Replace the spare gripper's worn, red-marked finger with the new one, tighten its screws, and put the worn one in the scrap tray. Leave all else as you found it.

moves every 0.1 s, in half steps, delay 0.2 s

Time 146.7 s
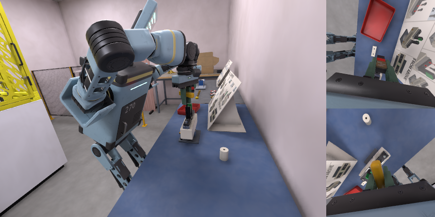C520 R519555408500600500434500425017e467495350 L538554477500600500594500467024e534512554

R500500500500388500500e509526491
R500500500500390500500
R500500500500392500500e508522494
R500500500500396500500e504508498
R499500498500394500500
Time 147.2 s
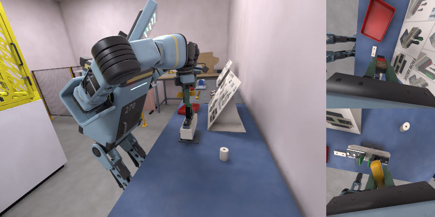C520 R519555408500600500532500405017e470503348 L538554477500600500594500467024e534512554

R500500500500390500500
R500500500500386500500e506520495
R500500500500388500500
R500498500500388500500
R500500500500388500500
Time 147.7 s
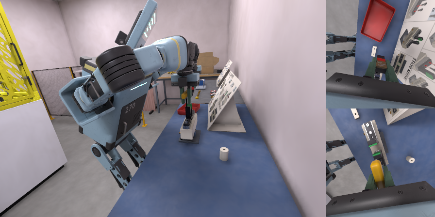C520 R519555408500600500598500480017e472507347 L538554477500600500594500467024e534512554

R500500500500388500500e509520500
R500500500500386500500
R500500500500388500500
R500500500500388500500e506518499
R502500499500388500500
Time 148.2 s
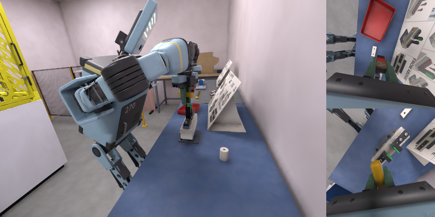C520 R519555408500600500565500576017e474514346 L538554477500600500594500467024e534512554

R502500499500388500500
R500500500500388500500e508518503
R501500502500390500500
R500504500498426501500
R500508500500470500500
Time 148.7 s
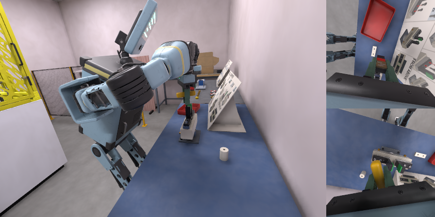C520 R519555408500600500466500594017e476519347 L538554477500600500594500467024e534512554

R498508501500494500500
hold
hold
R500502500500550500500e487464497
R500502500500600500500
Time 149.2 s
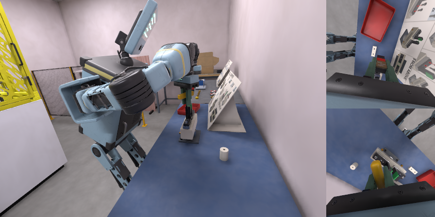C520 R519556408500600500445500583017e476521346 L538554477500600500594500467024e534512554

R499502498500618500500e486466498
R499502498500618500500
R500502500500618500500
R500502500500618500500e492478502
R500502500500618500500
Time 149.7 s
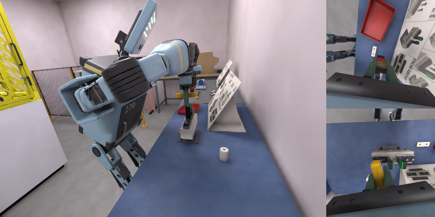C520 R519556408500600500534500594017e473512346 L538554477500600500594500467024e534512554

R500502500500618500500
R500502500500620500500e490476503
R500502500500618500500
R498502501500612500500
R498502501500606500500
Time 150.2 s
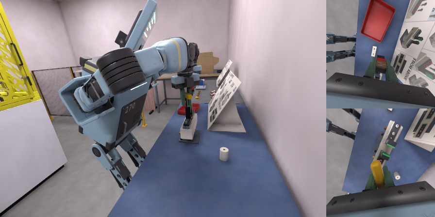C520 R519556408500600500599500510017e471505347 L538554477500600500594500467024e534512554

R500502500500608500500
R500502500500614500500
R501502502500618500500
R501502502500618500500e490470512
R500502500500618500500
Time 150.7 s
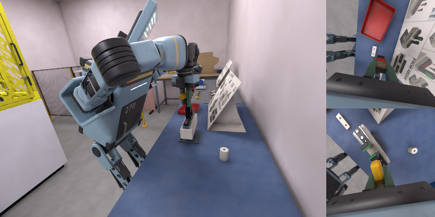C520 R518556408500600500558500418017e469500349 L538554477500600500594500467024e534512554

R500502500500618500500
R500502500500618500500e489470514
R500502500500618500500
R500502500500618500500e488464520
R500502500500618500500
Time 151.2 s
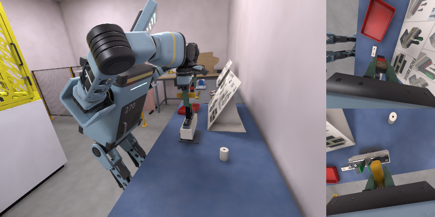C520 R518556408500600500451500413017e466492352 L538554477500600500594500467024e534512554

R500502500500618500500
R502502499500616500500e488466529
R502498499501582502500
R500492500e497496504
R500490500500470500500e512530476
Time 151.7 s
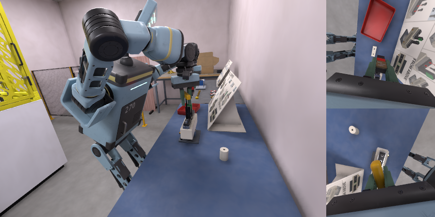C520 R519556408500600500400500502017e462483358 L538554477500600500594500467024e534512554

R500494500500416500500e519546468
R500500500500390500500
R500502500499382498500
R500500500499382498500
R498502501500384500500
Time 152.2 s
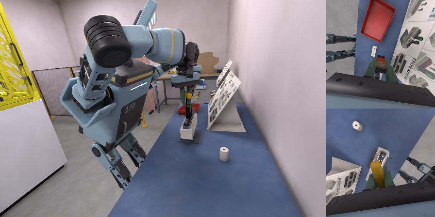C520 R519555408500600500415500448017e466492352 L538554477500600500594500467024e534512554

R500502500500382500500e511526490
R500500500500382500500
R500498500500380500500
R499500498500380500500
R499500498500386500500e506518495
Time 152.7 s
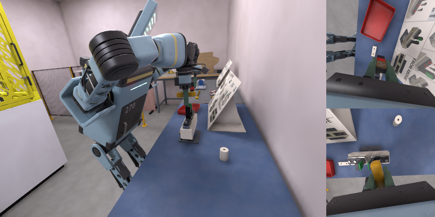C520 R518555408500600500509500400017e469501348 L538554477500600500594500467024e534512554

R500500500500394500500e504508498
R500500500499392498500
R500500500500388500500
R500502500500384500500e510524497
R500500500500382500500
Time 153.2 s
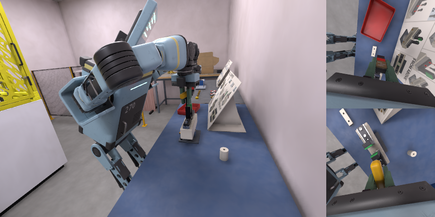C520 R518555408500600500591500460017e471507347 L538554477500600500594500467024e534512554

R500500500500382500500
R502500499500382500500e509520500
R502500499500380500500
R500500500500382500500
R501500502500380500500e509522500
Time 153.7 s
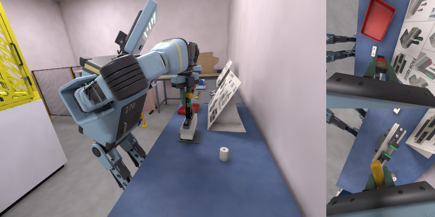C520 R519555407500600500577500564017e473513346 L538554477500600500594500467024e534512554

R501500502500380500500
R500500500500382500500e508518503
R500500500500382500500
R500502500500404500500
R500508500499450498500
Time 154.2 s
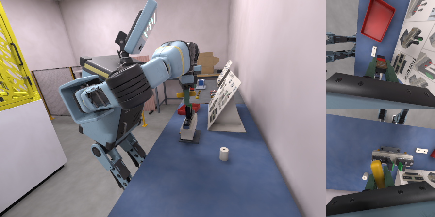C520 R519555408500600500475500597017e476519346 L538554477500600500594500467024e534512554

R500508500
R500504500
hold
hold
R500502500500550500500e487462497
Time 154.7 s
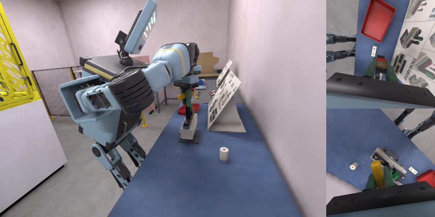C520 R519556408500600500445500583017e476520346 L538554477500600500594500467024e534512554

R500502500500600500500
R500502500500618500500e488470499
R500502500500620500500
R500502500500618500500e491478500
R500502500500618500500
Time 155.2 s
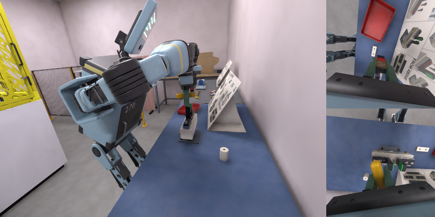C520 R519556408500600500523500597017e473513346 L538554477500600500594500467024e534512554

R500502500500618500500e490474503
R500502500500618500500
R500502500500618500500
R500502500500618500500
R498502501500612500500
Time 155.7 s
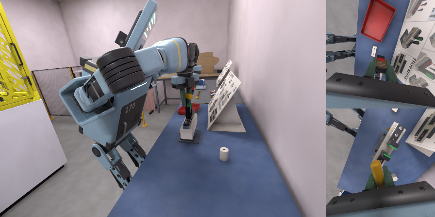C520 R519556408500600500598500521017e471506347 L538554477500600500594500467024e534512554

R498502501500606500500
R498502501500608500500
R500502500500614500500e490474507
R500502500500616500500
R500502500500618500500
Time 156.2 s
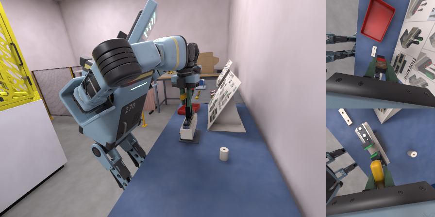C520 R519556408500600500567500426017e469501348 L538554477500600500594500467024e534512554

R501502502500618500500e489468513
R501502502500618500500
R500502500500618500500
R500502500500618500500e488468515
R500502500500620500500
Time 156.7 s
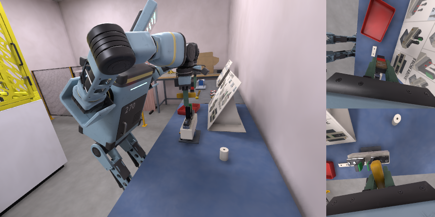C520 R518556408500600500462500407017e466493352 L538554477500600500594500467024e534512554

R500502500500620500500
R500502500500618500500e486464525
R500502500500616500500
R500498500500584500500
R500492500e497496504
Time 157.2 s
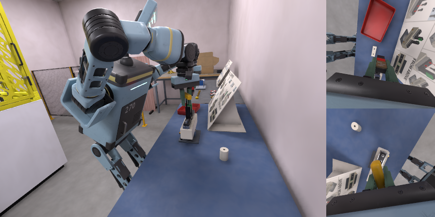C520 R518557408500600500400500494017e462483358 L538554477500600500594500467024e534512554

R500490500500470500500e512532476
R500496500500416500500e520548465
R502500499500390500500
R500500500500382500500
R500502500500382500500
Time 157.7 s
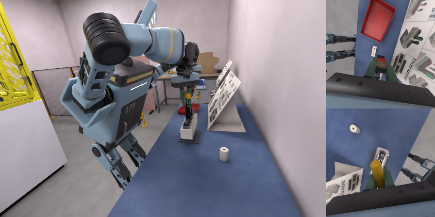C520 R519555408500600500409500458017e465490353 L538554477500600500594500467024e534512554

R500500500500382500500
R500500500500382500500e511526490
R500500500499382498500
R500500500499382498500
R497500499500382500500
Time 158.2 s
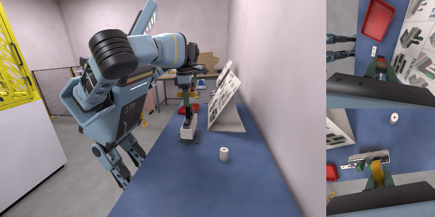C520 R519555408500600500498500400017e468499349 L538554477500600500594500467024e534512554

R499500498500386500500e509522495
R500500500500392500500e504508500
R500500500500392500500
R500500500500388500500e506520495
R500502500500384500500
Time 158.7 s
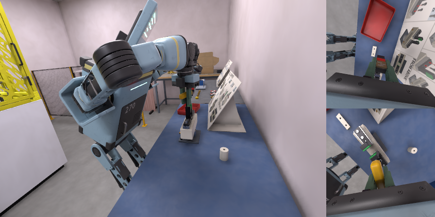C520 R518555408500600500587500450017e470505347 L538554477500600500594500467024e534512554

R502500499500382500500
R500500500500380500500e508520498
R500500500500380500500
R500500500500382500500
R501500502500382500500
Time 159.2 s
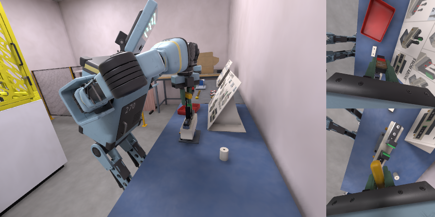C520 R519555407500600500583500556017e473511346 L538554477500600500594500467024e534512554

R503500501500382500500e507516501
R500500500500382500500
R500498500499380498500
R500500500500380500500
R500502500500404500500e504514500
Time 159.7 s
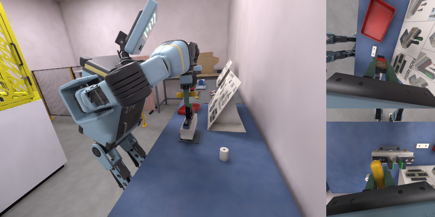C520 R519555408500600500486500599017e475517346 L538554477500600500594500467024e534512554

R500508500500452500500
R500508500
hold
hold
R500502500500550500500e490468498
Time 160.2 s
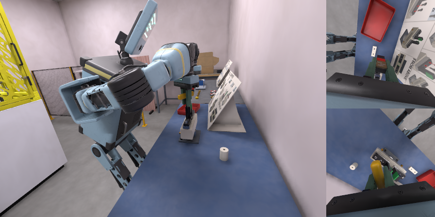C520 R519556408500600500445500583017e476519346 L538554477500600500594500467024e534512554

R500502500500600500500
R500502500500618500500e489470501
R500502500500618500500
R500502500500618500500e488474499
R500502500500618500500
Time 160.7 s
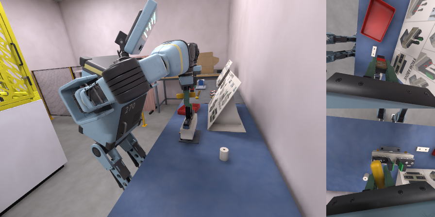C520 R519556408500600500523500597017e473512346 L538554477500600500594500467024e534513554

R500502500500620500500
R498502501500616500500e490476503
R498502501500610500500
R498502501500606500500
R500502500500610500500
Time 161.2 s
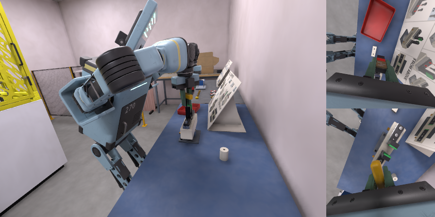C520 R519556408500600500597500524017e471505347 L538554477500600500594500467024e534512554

R500502500500614500500
R500502500500616500500
R500502500500618500500
R501502502500618500500
R501502502500620500500e490470512
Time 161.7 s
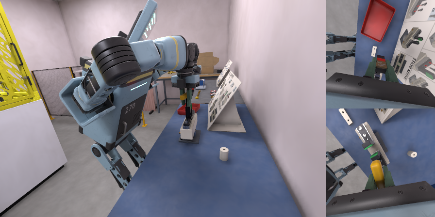C520 R519557408500600500567500426017e469500348 L538554477500600500594500467024e534512554

R501502502500620500500
R500502500500618500500e487468514
R500502500500618500500
R500502500500618500500
R500502500500618500500e489464522
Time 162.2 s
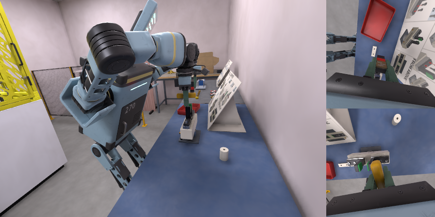C520 R518557408500600500462500408017e466492352 L538554477500600500594500467024e534512554

R500502500500618500500
R501502502500620500500
R501502502500616500500e488466529
R500498500500582500500
R500492500e497494504
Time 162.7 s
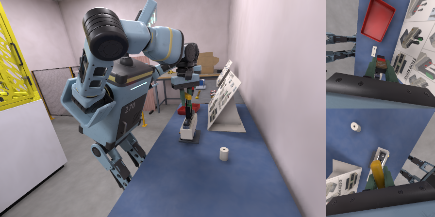C520 R518557408500600500400500494017e462483358 L538554477500600500594500467024e534512554

R500490500500470500500e516540469
R500494500501418502500e527568452
R501502497500394500500
R502500499499386498500
R498502501500384500500
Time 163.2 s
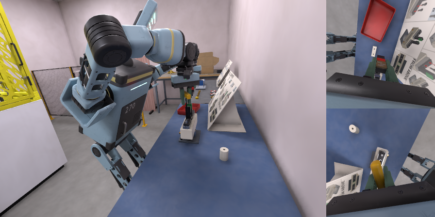C520 R519556408500600500408500460017e466491352 L538554477500600500594500467024e534512554

R498500501500386500500
R500500500500388500500
R500500500500386500500e510524493
R500500500500386500500
R500500500499386498500
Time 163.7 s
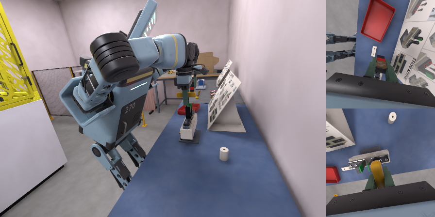C520 R518556408500600500493500400017e469500349 L538554477500600500594500467024e534512554

R500500500500388500500e504514495
R499500498500394500500
R500500500500394500500
R500502500500388500500e507520496
R500500500500388500500
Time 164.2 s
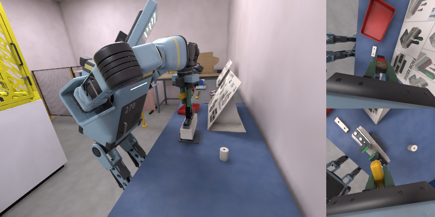C520 R518556408500600500583500444017e471506347 L538554477500600500594500467024e534512554

R500498500500386500500
R500500500500384500500
R502500499500386500500e509520500
R500500500500386500500
R500500500500386500500
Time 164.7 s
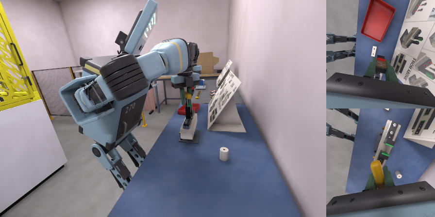C520 R519556408500600500588500547017e473512346 L538554477500600500594500467024e534512554

R501504502500410500500e507516501
R500508500500458500500
R500508500500490500500
hold
hold
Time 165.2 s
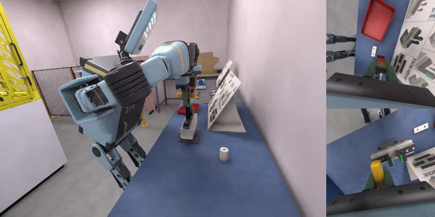C520 R519556408500600500545500590017e474516346 L538554477500600500594500467024e534512554

R500502500500548500500
R500502500500596500500
R500502500500614500500e492476502
R500502500500616500500
R498502501500616500500
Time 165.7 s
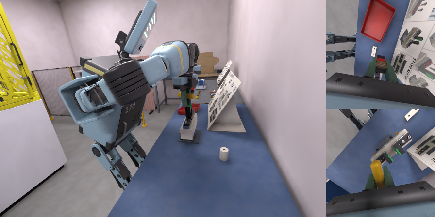C520 R519557408500600500586500552017e473513346 L538554477500600500594500467024e534512554

R498502501500614500500
R500502500500614500500e490474503
R500502500500614500500
R500502500500614500500
R500502500500614500500e491476505
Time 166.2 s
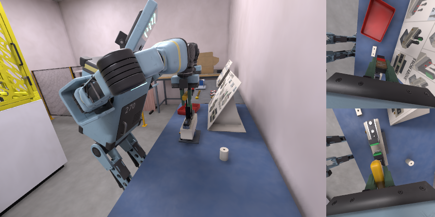C520 R519557408500600500585500448017e471507347 L538554477500600500594500467024e534512554

R500502500500616500500
R500502500500616500500
R500502500500614500500e490470512
R501502502498614501500
R501502502498614501500
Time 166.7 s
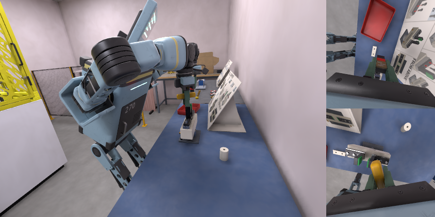C520 R518557408500600501493501400017e468500349 L538554477500600500594500467024e534512554

R500502500500614500500
R500502500500614500500e489470513
R500502500500614500500
R500502500500616500500
R500504500500606500500e488468520
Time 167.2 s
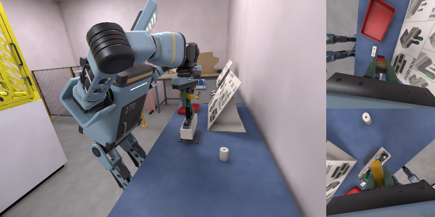C520 R519557408500600500409500459017e466492352 L538554477500600500594500467024e534512554

R500504500500566500500
hold
R500502500500504500500
hold
R500502500500498500500
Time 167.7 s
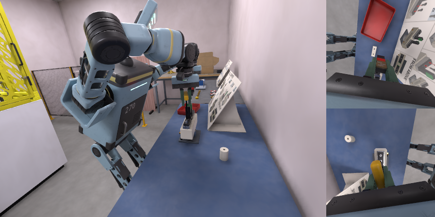C520 R519557408500600500400500510017e464487355 L538554477500600500594500467024e534512554

R500502500500486500500
R500500500500474500500
R500494500501478502500
R500490500500486500500
R500492500500474500500
R500498500500452500500
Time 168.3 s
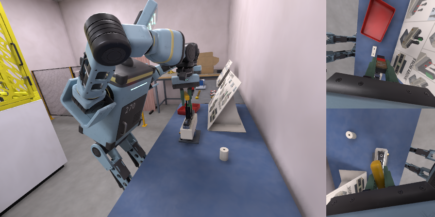C520 R519556408500600500400500496017e464488354 L538554477500600500594500467024e534512554

R500502500500424500500
R500502500500400500500
R500500500500392500500e509524486
R500500500500398500500
R498504501500438500500
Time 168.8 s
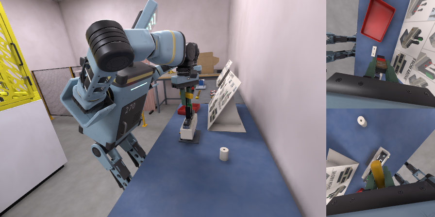C520 R519556408500600500424500435017e467494351 L538554477500600500594500467024e534512554

R500510500500478500500
R500506500
hold
hold
R500502500500532500500
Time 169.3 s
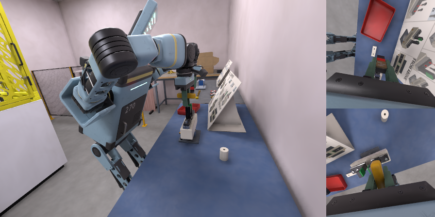C520 R518557408500600500454500411017e468497350 L538554477500600500594500467024e534512554

R500502500500566500500
R500502500500578500500
R500502500500578500500
R500502500500578500500e491476514
R500502500500580500500
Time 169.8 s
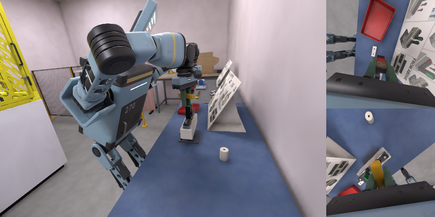C520 R518557408500600500415500447017e466493352 L538554477500600500594500467024e534512554

R500502500500582500500
R500502500500576500500
R500502500500550500500
hold
hold
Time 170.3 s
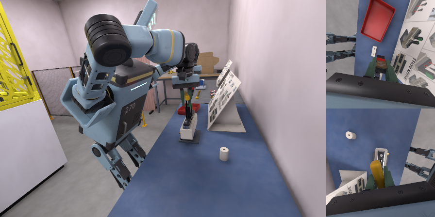C520 R519557408500600500400500505017e465488355 L538554477500600500594500467024e534512554

hold
R500502500500484500500
R500502500500466500500
R500502500500472500500
hold
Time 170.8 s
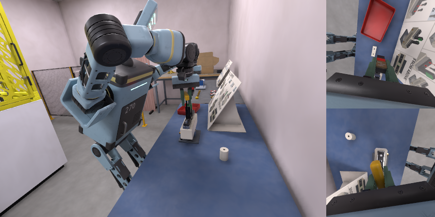C520 R519557408500600500400500495017e465489354 L538554477500600500594500467024e534512554

hold
R500492500
R500482500500492500500
R500482500500464500500
R499490498500432500500e503510492
